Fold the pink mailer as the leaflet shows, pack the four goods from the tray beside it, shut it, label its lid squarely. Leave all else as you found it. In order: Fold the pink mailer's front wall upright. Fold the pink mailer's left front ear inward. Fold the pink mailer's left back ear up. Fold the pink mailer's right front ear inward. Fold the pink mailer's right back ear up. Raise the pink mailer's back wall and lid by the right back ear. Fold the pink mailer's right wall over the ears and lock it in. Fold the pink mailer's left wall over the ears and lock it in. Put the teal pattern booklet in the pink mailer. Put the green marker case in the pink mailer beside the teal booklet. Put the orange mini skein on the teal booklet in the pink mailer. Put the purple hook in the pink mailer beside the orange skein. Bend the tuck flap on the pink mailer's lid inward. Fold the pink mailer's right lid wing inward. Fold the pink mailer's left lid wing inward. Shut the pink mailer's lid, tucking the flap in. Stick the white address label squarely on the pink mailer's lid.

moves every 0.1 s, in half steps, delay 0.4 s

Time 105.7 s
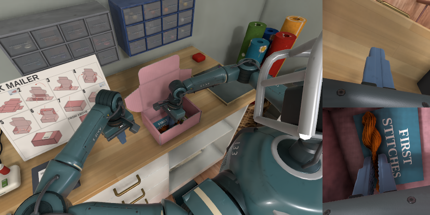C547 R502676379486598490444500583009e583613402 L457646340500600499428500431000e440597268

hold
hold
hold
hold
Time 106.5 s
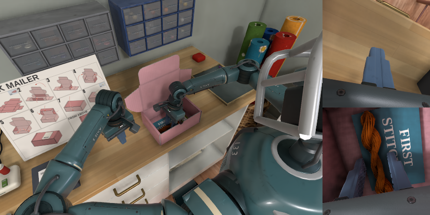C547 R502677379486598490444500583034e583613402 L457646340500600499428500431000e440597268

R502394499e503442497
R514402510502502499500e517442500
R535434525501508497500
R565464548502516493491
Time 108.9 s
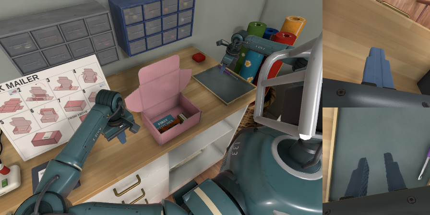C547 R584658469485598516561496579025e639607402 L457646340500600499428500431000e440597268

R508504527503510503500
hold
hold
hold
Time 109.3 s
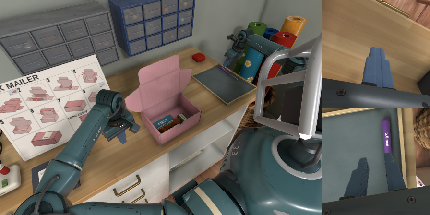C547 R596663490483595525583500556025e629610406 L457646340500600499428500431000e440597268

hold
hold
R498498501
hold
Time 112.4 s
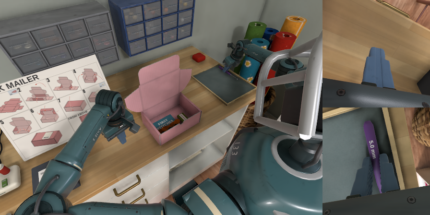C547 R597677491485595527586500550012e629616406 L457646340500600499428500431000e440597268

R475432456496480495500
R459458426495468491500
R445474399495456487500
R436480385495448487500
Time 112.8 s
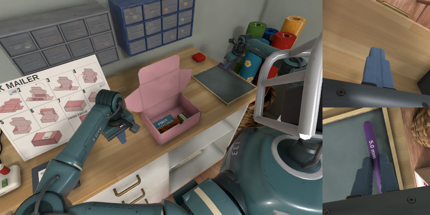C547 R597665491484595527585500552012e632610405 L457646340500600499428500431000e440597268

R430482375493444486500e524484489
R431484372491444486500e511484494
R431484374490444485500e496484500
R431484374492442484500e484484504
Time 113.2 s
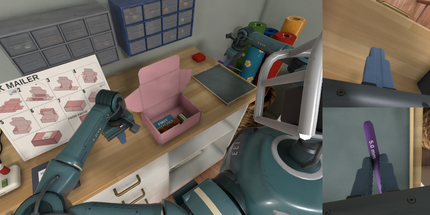C547 R588656474485597520569496572012e641606402 L457646340500600499428500431000e440597268

R430484375493442486500
R430484377493444486500
R425486381492446490500
R415488387492450495500
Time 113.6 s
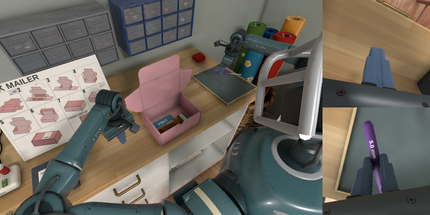C547 R573652449490599509535495593012e641602401 L457646340500600499428500431000e440597268

R403492400492458501500e426484515
R390494411492462507500
R380496419492468514500
R374500426492470518500
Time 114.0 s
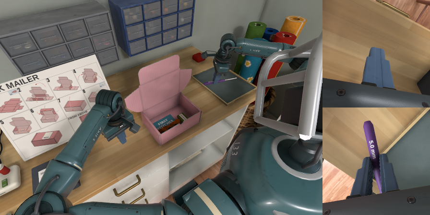C547 R558649423496600502496498600012e631600404 L457646340500600499428500431000e440597268

R373500430493472520500
R373500430493474520500
R376498431494474519500e405506486
R381502434494474517500e405508480
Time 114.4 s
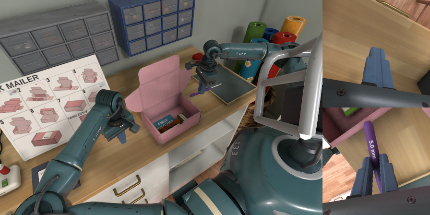C547 R535648405491599495470502595012e613598406 L457646340500600499428500431000e440597268

R401512447495480515500
R430530467496488512500
R462560489496494508500
R484588502
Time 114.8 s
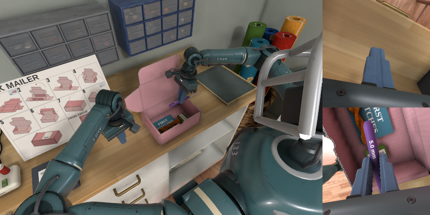C547 R508648390480597487451501587012e592600404 L457646340500600499428499431000e440597268

R493600509
R495594508
R497570503
R500544500
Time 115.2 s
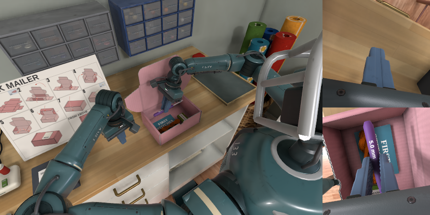C547 R495657384475595482444501583012e584608402 L457646340500600499428500431000e440597268

R501518502
hold
hold
hold
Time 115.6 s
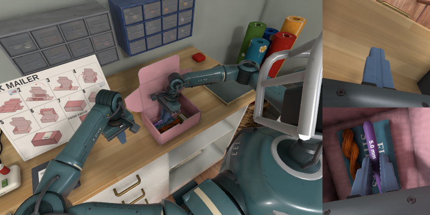C547 R495674385475595482444501583012e583616402 L457646340500600499428500431000e440597268

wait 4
R502500499500500500510
hold
R500500500
hold
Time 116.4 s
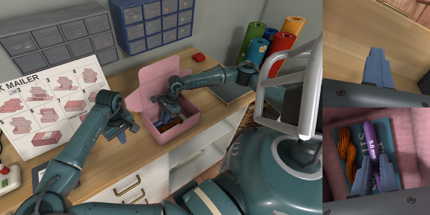C547 R495676385475595482444500583012e584616402 L457646340500600499428500431000e440597268

R500482500
R502450499
R502410499503500501500
R504378499504500500500
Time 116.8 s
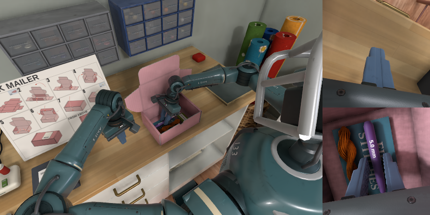C547 R495676385474595482444500583022e584616402 L457646340500600499428500431000e440597268

R516364498516502498540
R533364498533504498540e520394490
R549366499549506499540
R555368499555506499540
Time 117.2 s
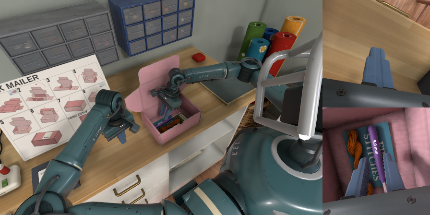C547 R495659385474595484444499583022e584608402 L457646340500600499428500431000e440597268

R549384501553506499537
R539408500542506499500
R526440501527504498500
R511474500
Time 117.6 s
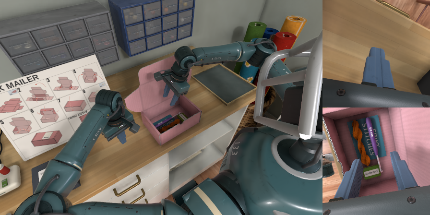C547 R504630385475596515447474581052e590585399 L457646340500600499428500431000e440597268

hold
hold
hold
hold
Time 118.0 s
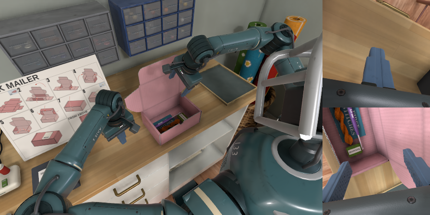C547 R510616385476590536449457575080e592574394 L457646340500600499428500431000e440597268

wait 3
B495500501
B484499504
R501500497 B471497507
B465496509
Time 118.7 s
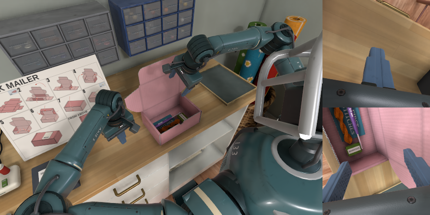C547 R510616385476590535449457575080e592575394 L457646340500600499428500431000e440597268

B471497507
hold
hold
hold
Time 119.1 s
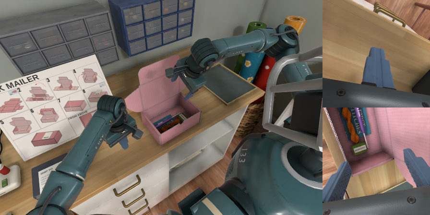C547 R514616376475591535448457574080e597575387 L462646330500600499429500429000e446597258

hold
hold
hold
hold
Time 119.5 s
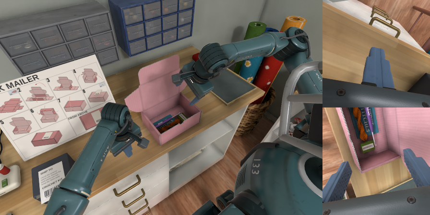C547 R515617374475591534447458574080e598575384 L463646328500600499430500429000e448597255

R488486519505500502500 L521506526508504505528
R474470540509502507500 L546510555518510515500
R459452562515502511500 L573516586526516522500
R450444578520504514500 L586518604531520527500e512482589
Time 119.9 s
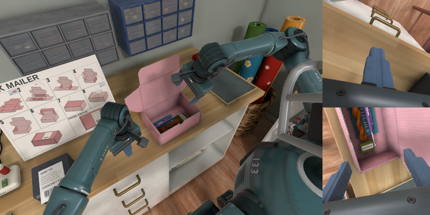C547 R515617374475591535447457574080e598575385 L464646327500600499430500429000e448597255

R446446584520504514500 L589518607533520526500e520482599
R445458582518502513500 L582518599533518524500e526488597
R448484577 L555528578523514517500
R450510572506500504500 L525540555514508510500
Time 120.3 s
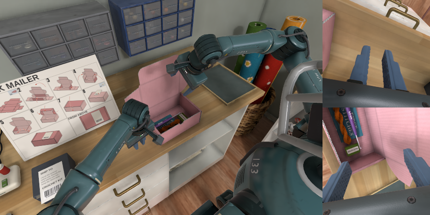C547 R508608385470585544452447570080e596573383 L477649343487598516423500436028e450595268

R457536561503500503500 L498552535
R463550550503500503500 L489552523503502501472
R474550538503500503500 L492532512
R481542529503500503500 L497512503
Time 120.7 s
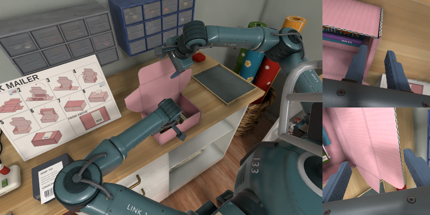C547 R498603402466579551456439565080e590575381 L489654360477591534417500444028e454595284

R489524515503500503500
hold
R500500500
hold
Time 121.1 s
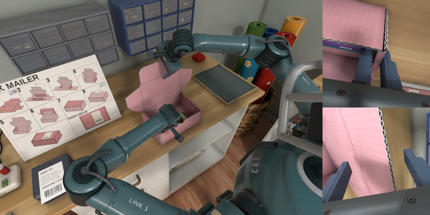C547 R491613410465577553457437564080e586581383 L488662363477591535417500445011e454599286

hold
hold
hold
hold
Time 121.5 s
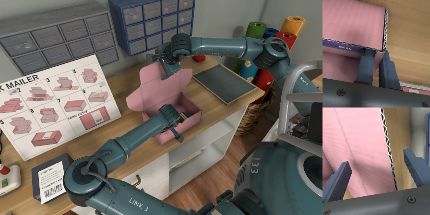C547 R491614411464577553457436563080e586582383 L488662363477591535417500445010e454599286

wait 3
R505498507503500501500
R509498512506500504500
R509502507508500505500
R506506498508500505490
R505506492511500507500
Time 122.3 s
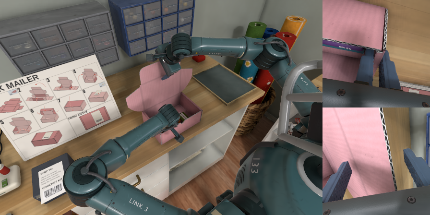C547 R491614411464576554457435563080e586581383 L488662363477591535417500445010e454599286

R507506491514500510477
R509508490517500511500
R508512488515500511480
R507522491515500511500
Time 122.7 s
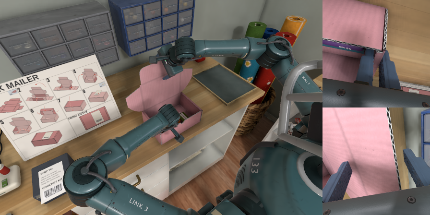C547 R493615412460571558460429558070e590581385 L488662363477591535417500445010e454599286

R506532493517500511479
R505538496517500511500
R503528497518502513481
R505520496519502512500e501504502
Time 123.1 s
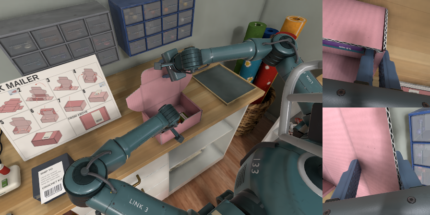C547 R495613409454558567467419548044e594580386 L488662363477591535417501445010e454599286

R503516497519500512488
R500510500518500513500
R499506503515502511500
R499504503511502507500
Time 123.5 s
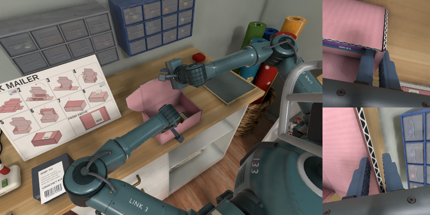C547 R496618407450545574475411537016e595582387 L488662363477591535417500445010e454599286

R499502503
R497498503
R496492506500500500513
R496486506495500498500
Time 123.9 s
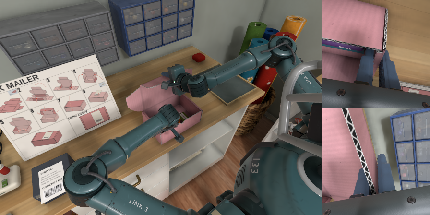C547 R496619407447533578481406527007e595583388 L488662363477591535417500445010e454599286

R496484508491500493524
R495482508488500492500
R495486508486500490521
R496492506483500489500
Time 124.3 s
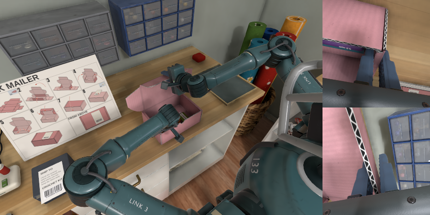C547 R496618408447535577480406529020e595583388 L488662363477591535417500445010e454599286

R497498503486500490500
R498500501492498495500
hold
hold
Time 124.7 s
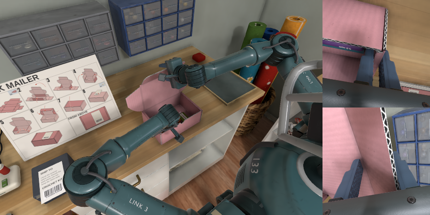C547 R495615409450546573474411538050e595581387 L488662363477591535417500445010e454599286

hold
R515488477
R532472454e520470490
R547454431
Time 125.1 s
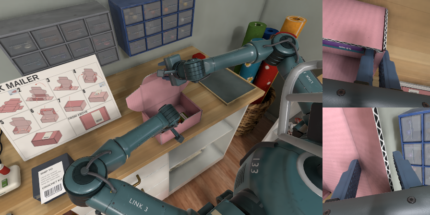C547 R494615409451550571472413541050e595580387 L488662363477591535417500445010e454599286

R555452424499500498500
R554464444497496497500
R549484477492492496460
R559508516485480493460
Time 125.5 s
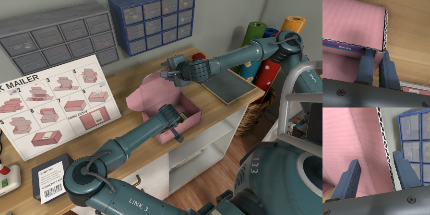C547 R500610401451550571472413541050e599575385 L488662363477591535417500445010e454599286

R576524544477470489460
R592536562471462485463
R596540567467458485500e637566517
R591548571465456485500
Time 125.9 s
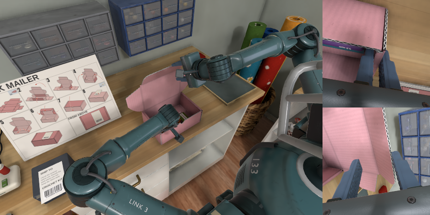C547 R511606395447555565466417544037e611574387 L488662363477591536417501445010e454599286

R581560574462454484500
R558576574462456484500
R538588578460458483500
R517586575462464484500
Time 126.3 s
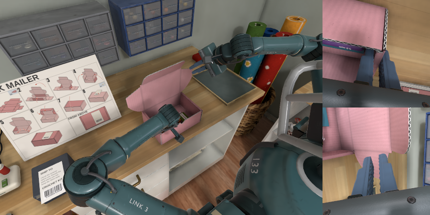C547 R531614408440573533445432549001e638587391 L488662363477591535417500445010e454599286

R503576570465470485500
R488550558474482488500
R476530550481492488500
R471520547485498489500
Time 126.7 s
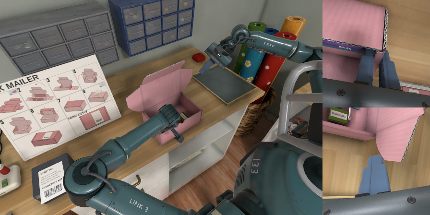C547 R540631424445583493424454547000e637599395 L488662363477591535417500445010e454599286

R461516532488500490500
R449514513491500493500
R440512493496500495500
R438510483499502498500
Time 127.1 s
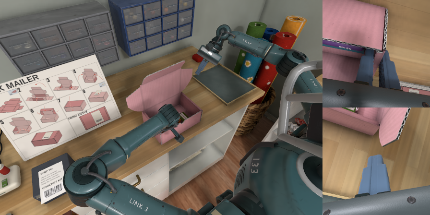C547 R537639435453584474417469546000e615603397 L488662363477591535417500445010e454599286

R456506485
R480502493
hold
hold
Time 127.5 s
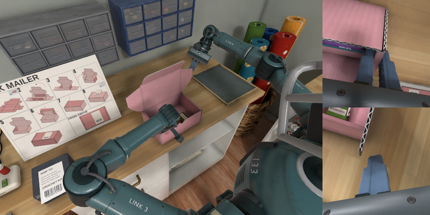C547 R525642435456585470416474547000e597604394 L488662363477591536417500445010e454599286

hold
R502498499
R514498486503500501500
R526498471
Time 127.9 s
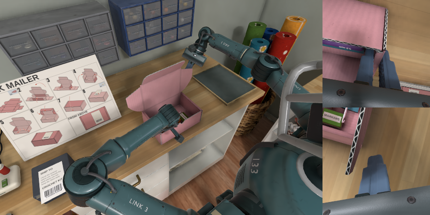C547 R523642434456585470416474548000e596604394 L488662363477591535417500445010e454599286

R531498463508502505500e601492520
R526500456517502511500e611492512
R522500449525500516500
R510500441532500518500
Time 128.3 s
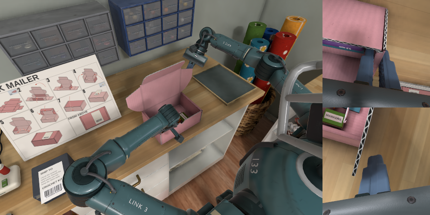C547 R525642431456585471416473548000e604604396 L488662363477591536416500445010e454599286

R494498432539500519500
R473500429544502520500
R455502438548504518500
R438500455548506518500
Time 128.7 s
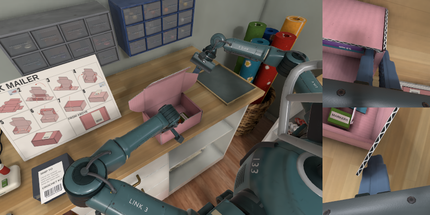C547 R530642422447584487421456542000e627602397 L488662363477591536416500446010e454599286

R426500474545506517500
R421500495537506512500
R425502517524506506500e429492503
R440502533511504502500
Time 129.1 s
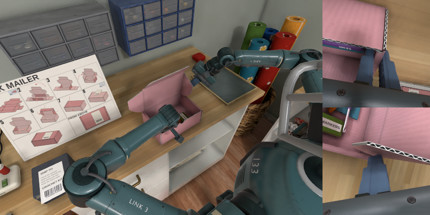C547 R522642410436575516429434526000e632599396 L488662363477591536416500445010e454599286

R457502540
R475502531
hold
L503500501500504500500
